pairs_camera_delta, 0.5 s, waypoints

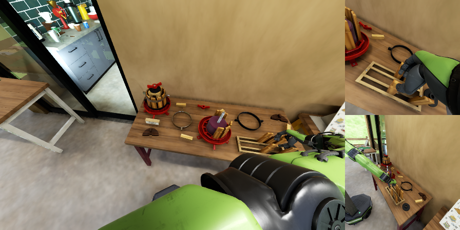R 639 163 690, -20 63 75, 17 -74 66, 26, tips 15 26 124, 24 67 126, 7 68 126, -10 40 66. Base. Head -23 53. Camera 831, 0 -61 -80

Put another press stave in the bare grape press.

position x=+1 y=+28 z=+35 rotation rx=-0.1 ry=+0.1 rz=-0.1 grip=+1 thumb thumb_x=+0 thumb_y=+0 thumb_z=+0 index index_x=+0 index_y=+1 index_z=+0 middle middle_x=+0 middle_y=+1 middle_z=+0 ring ring_x=+0 ring_y=+0 ring_z=-1 | head pan=+0.1 tilt=+0.0
